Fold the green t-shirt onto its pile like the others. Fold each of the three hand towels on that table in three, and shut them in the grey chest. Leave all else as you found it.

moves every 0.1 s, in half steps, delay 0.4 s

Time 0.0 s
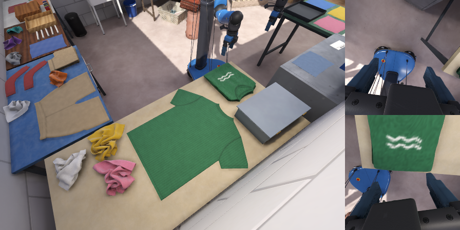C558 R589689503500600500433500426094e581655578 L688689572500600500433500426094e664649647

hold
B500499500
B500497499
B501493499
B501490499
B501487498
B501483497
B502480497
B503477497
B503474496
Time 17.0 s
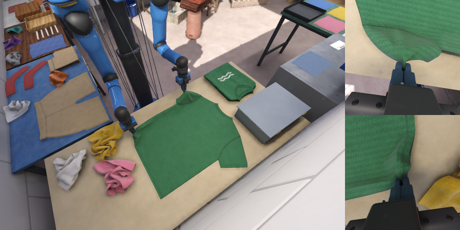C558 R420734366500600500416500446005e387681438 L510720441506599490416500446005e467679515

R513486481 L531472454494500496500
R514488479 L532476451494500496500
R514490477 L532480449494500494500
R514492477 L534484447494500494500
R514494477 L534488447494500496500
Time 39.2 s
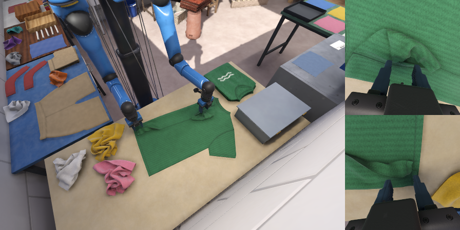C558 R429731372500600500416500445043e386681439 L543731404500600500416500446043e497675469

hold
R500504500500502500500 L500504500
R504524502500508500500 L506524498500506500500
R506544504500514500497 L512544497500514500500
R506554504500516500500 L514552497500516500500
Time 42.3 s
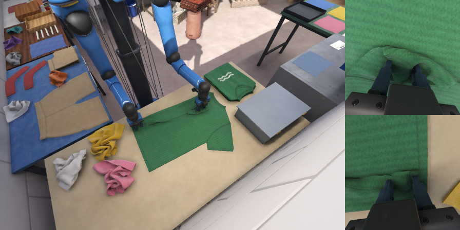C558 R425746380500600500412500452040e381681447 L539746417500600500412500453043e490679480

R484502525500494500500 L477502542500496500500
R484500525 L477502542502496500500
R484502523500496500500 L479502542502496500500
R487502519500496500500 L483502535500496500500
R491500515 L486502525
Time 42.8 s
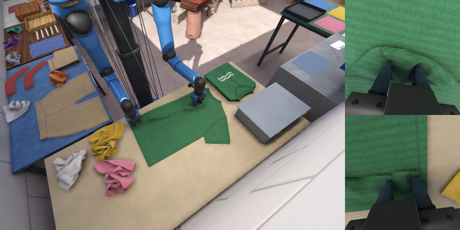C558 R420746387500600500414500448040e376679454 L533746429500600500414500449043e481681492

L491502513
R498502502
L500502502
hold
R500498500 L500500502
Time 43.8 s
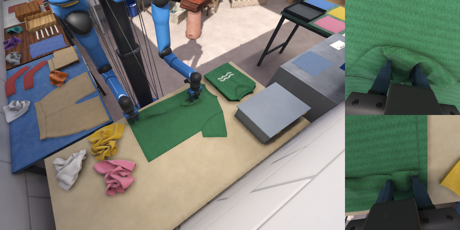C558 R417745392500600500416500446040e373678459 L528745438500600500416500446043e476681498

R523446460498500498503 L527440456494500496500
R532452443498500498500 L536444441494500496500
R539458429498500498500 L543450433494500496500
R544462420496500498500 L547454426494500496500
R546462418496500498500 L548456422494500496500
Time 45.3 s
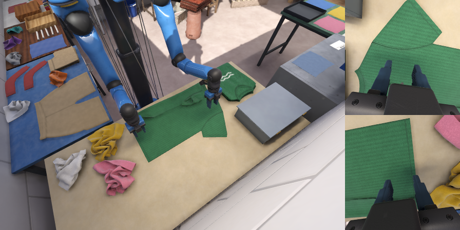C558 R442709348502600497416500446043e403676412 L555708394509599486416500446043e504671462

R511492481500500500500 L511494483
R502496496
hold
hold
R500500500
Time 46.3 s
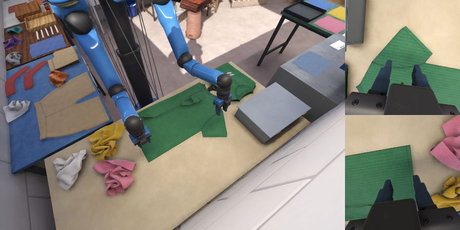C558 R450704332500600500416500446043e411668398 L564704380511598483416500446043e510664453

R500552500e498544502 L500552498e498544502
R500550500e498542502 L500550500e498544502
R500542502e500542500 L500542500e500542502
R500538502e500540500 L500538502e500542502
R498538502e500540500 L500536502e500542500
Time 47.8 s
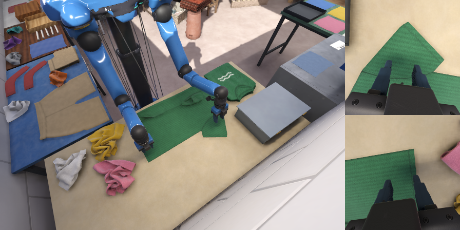C558 R450726332500600500416500446043e411691398 L564726380511598483416500446043e510686452

R504544480 L520540450492500495500
R506548477 L522544446492500495500
R506546477 L522544448492500495500
R505536484 L517534457492500495500
R503526490 L512524469494500496500
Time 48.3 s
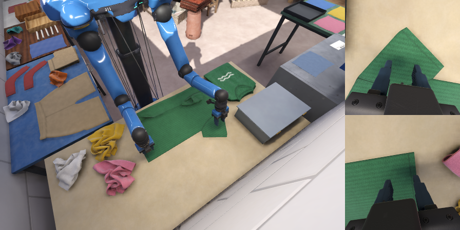C558 R450733330500600500416500446043e411690397 L567732374513597480416500445043e512683449

R502516494 L507514485
R500510498 L502508496
R498510500 L500510500
R500512500 L500512500
R500514500 L500514500
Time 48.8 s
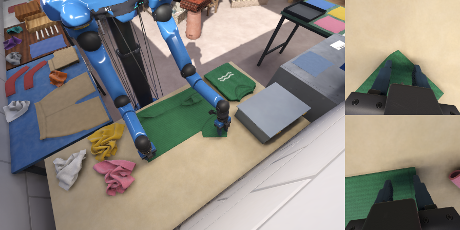C558 R452743325500600501416500446043e412688394 L571742362517595474416500445043e516676442

R500514500 L500514500
R500512502 L500510502
R500508502 L500506502
L500506500
hold
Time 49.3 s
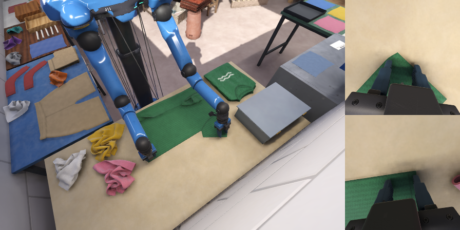C558 R452746325500600500416500446043e412688394 L571745362517595474416500445043e516675442

hold
R500506502502500500490 L500506500500500500492
R502506502500500500490 L500506500500500500490
R504506504500500500490 L500504500500500500490
R506506506
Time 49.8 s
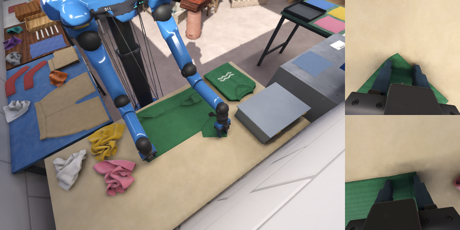C558 R452747325500600500416500446043e412688394 L571746362517595474416500445043e516675441

R506506504502500500490 L500506500
R504506504502500500490 L500506500500500500490
R504506506500500500490 L500506500502500500490
R506506506500500500490 L500506500502500502490
R506506504
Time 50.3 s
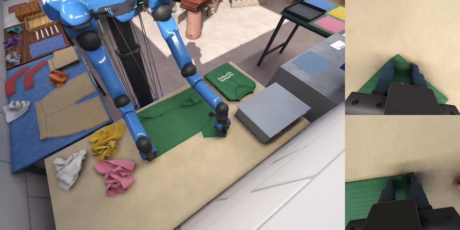C558 R453747325500600500416500446034e413688394 L571746362517595473416500445033e516675442

R506506504502500500493 L500506500500500500490
R506506506
hold
R504506504 L498506502500500500493
R506506506 L498506502500500500493
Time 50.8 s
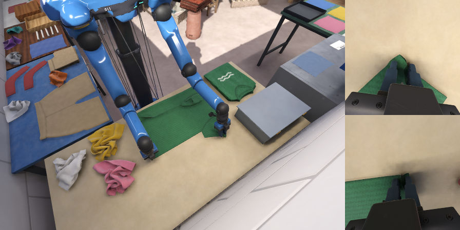C558 R454747326500600500416500446008e413688395 L571746362517595474416500445023e516675441

L500506500
R502506504
hold
R502506502
hold
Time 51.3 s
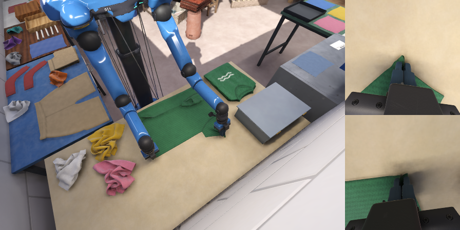C558 R455747327500600500416500446007e414688395 L571746362517595473416500446005e516675442

hold
R500502504500500498500 L498492504
R500494504498500498500 L495478508
R496484506496500498500 L491460515498500500500
R495478508496500496500 L487446519498500498500
R495476508496500496500 L486442523498500498500
R495474508494500496500 L484444525498500498500
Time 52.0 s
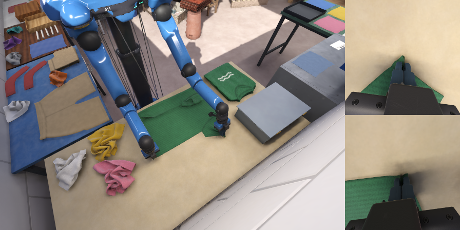C558 R455747327500600500416500446006e413689395 L571745362517595474416500446005e516676442

R493476511494500496500 L484448527498500498500
R493478511496500496500 L482450527498500498500
R493480511496500496500 L480450530498500498500
R493478511494500496500 L478452532498500498500
R491480513494500496500 L479454536498500498500
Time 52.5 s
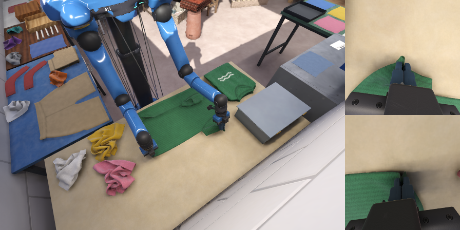C558 R454741329503600495416500446006e411692399 L568732368518594472416500445005e511684449

R491482513494500496500 L477456538496500500500
R491484515494500496500 L475460540496500500500
R491484515496500496500 L473464542498500498500
R491486515496500496500 L473468542498500498500
R489486515494500496500 L471472544498500498500
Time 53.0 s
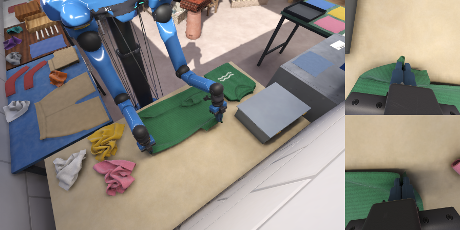C558 R452735332507599489416500446006e407695406 L562717377520593469416500446005e505691458

R487490517494500496500 L470478548498500498500
R489490517494500496500 L468482551498500498500
R489494517494500496500 L468488551498500498500
R489496517494500496500 L468494551498500498500
R487500517494500496500 L468500551498500498500
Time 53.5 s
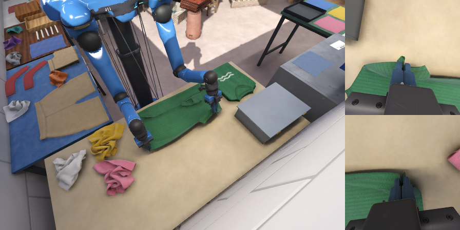C558 R449731337511598484416500446006e403698412 L554708389522591466416500445005e500696466

R487502517494500496500 L466508551498500498500
R487504517494500496500 L466512551496500498500
R489504517494500494500 L468516549
R489506517494500496500 L471522546498500498500
R489510515494500496500 L471528546498500498500
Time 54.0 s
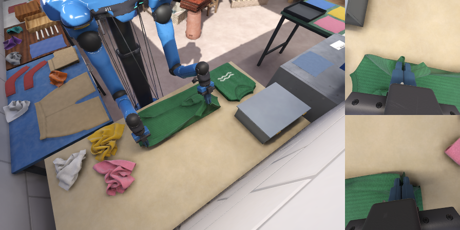C558 R446730341514596478416500446006e398701419 L545706403524590463416500445005e491701478

R491512515494500496500 L473534544498500498500
R491514515494500496500 L473538540496500498500
R491514515494500496500 L475540538
R491516513494500494500 L477542536498500498500
R491518511494500496500 L478546534498500496500
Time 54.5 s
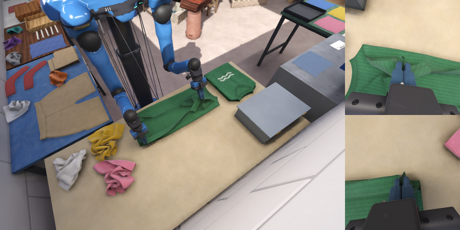C558 R444732345518594473416500446006e394703426 L537711415525589461416500445005e482703491

R493518511494500496500 L480548532498500498500
R495518510494500496500 L482550529496500498500
R493518511494500496500 L482552527
R495518508494500496500 L484552525498500498500
R495520508496500496500 L486552523498500498500
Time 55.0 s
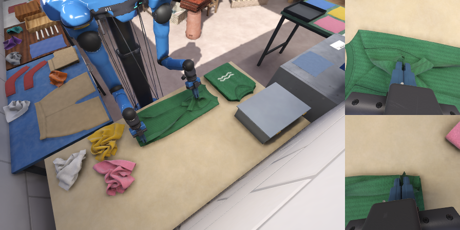C558 R441736349521592467416500446006e389704434 L531723426527587459416500445005e469702508

R496518506496500496500 L487544517498500498500
R496512504 L491532511498500498500
R498506502 L496516506
hold
hold
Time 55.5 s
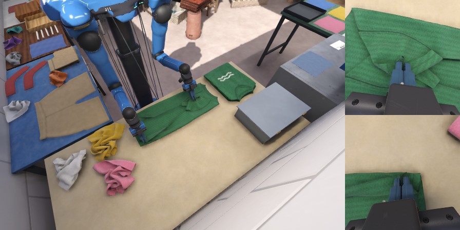C558 R440742352525589462416500446006e385704442 L526739433528585456416500445005e457698520

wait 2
L500500500
hold
R500500500500500500506 L500500500500500500507
hold
R496500500500500500518 L500500500500500500519
R494500498 L498500502
R494500498500500500515 L498500502500500500521
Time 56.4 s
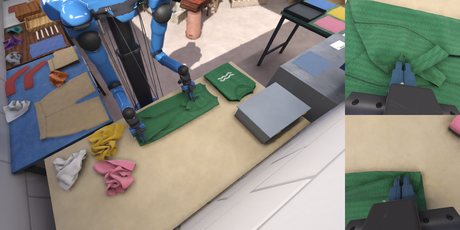C558 R439743352525588461416500446006e384703443 L525742434529585455416500446005e456697521

R494500498 L498500502
R494500500 L498500502
R496500500
R496496500 L498494504
R494478504 L495478508502500502500
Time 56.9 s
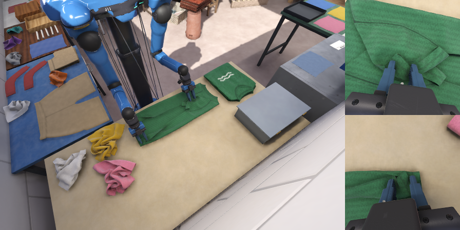C558 R438743352525589461416500446036e384703443 L525742435529585455416500446035e456697522

R493460509502500502504 L493460511504500504505
R495454510506496506500 L493452509506496506500
R501456508509490507500 L494454500509490507500
R507464508511486509500 L499462482511486509500
R515474509511482509500 L501470466513482511500
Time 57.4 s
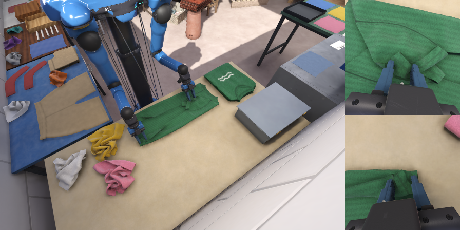C558 R437740353525589461416500446036e384703444 L524738436528585456416500446035e455697522

R521482512511480509500 L504476452513480511500
R525484514513478511500 L506480441513478511500
R529486516513478511500 L505484433513478513500
R531488516511480509500 L505486427511480513500
R531490516507480508500 L505490427509480511500
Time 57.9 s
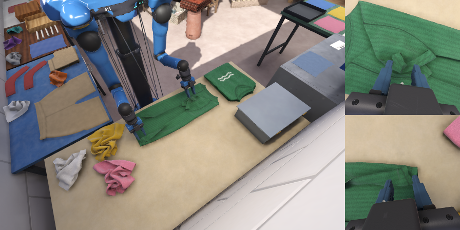C558 R438730355523593472423499436040e388704436 L523728432526591468424499436040e468702512

R531492514504478506500 L503494430507480510500
R531494514502478504500 L501498430503478510500
R531494514498478504500 L499500430501478510497
R535492511496476504500 L499498428499478510500
R537494511498476504497 L498498426499478510500
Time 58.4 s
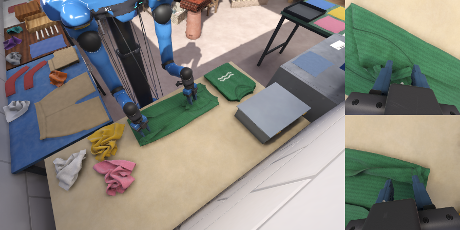C558 R447727359518597484438499422040e394703428 L524724413521596482439499421040e483703486

R537496511498476504500 L496500422501476510500
R539494509496476504500 L496500420503476512500
R541496511496478504500 L496498420505478514500
R545496511496478504500 L494498418507478514500
R545496513498476504500 L491500414509476513500
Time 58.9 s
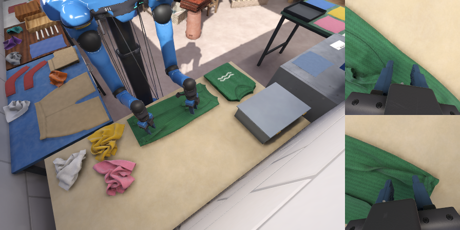C558 R455725363517598487455496411040e398702425 L524724395515598487455495411037e488699470

R543496511498478504500 L492498416509478513500
R535498509498482504500 L495498432507482510500
R527498506500488504500 L496498452502488506500
R512500505500494504500 L498498476498494504500
L500498494
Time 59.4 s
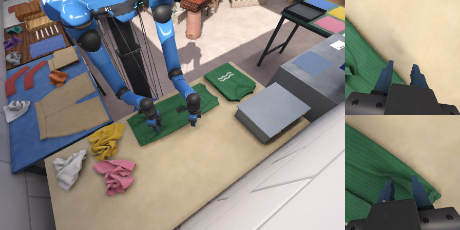C558 R467724366516598488476491403037e404700422 L523724372505600496477498403037e495688447

hold
hold
B500500499
B499502494
B497506484
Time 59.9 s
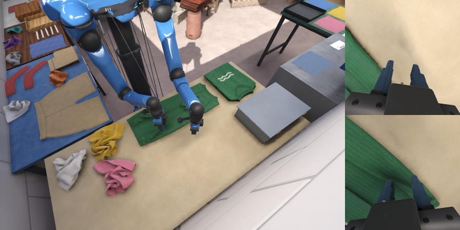C558 R473724367513598488486490401037e409699420 L522724361500600500487500401037e497679436

B495510473
B494514464
B493518455
B491521446
L500500500 B490524438
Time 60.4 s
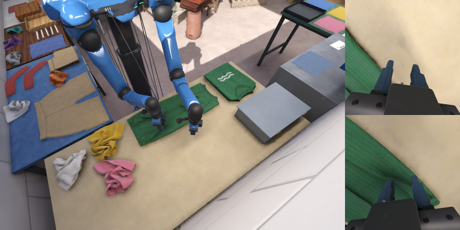C558 R469724367513598488483490402037e407699423 L518724359500600500484500401037e497679435

B490526432
B490528427
B489529424
B488529422
B488530422
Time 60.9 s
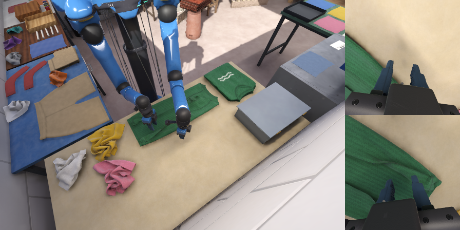C558 R455724369511598486466490406037e403699434 L502724353500600500467500406037e494679431

B489529423
B489528425
B489527429
B490525436
B491522442
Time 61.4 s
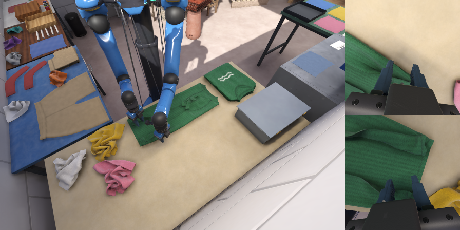C558 R429724378506598483438490422037e401699459 L469724348500600500439500421037e485679425

B492519449
B493516458
B495512469
B497508479
B498503489
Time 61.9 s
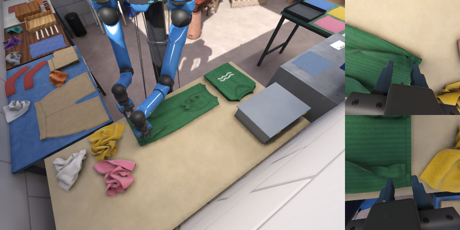C558 R412724391501598482421490440037e405699475 L443724352500600500421500439037e478679423

hold
hold
hold
hold
R502502500 L502502500
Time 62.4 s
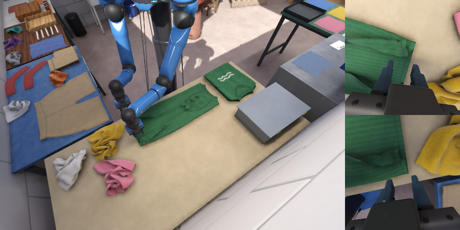C558 R407724397500598482416490447037e406699480 L434724355499600500416499446037e476679422

R502510500504500500500 L504510498
R502524500508500499500 L506522496502500498500
R504538498510500499500 L507536491502500496500
R506550498512500501500 L509548487502500496500
R508552497514500501500 L511552487502500496500
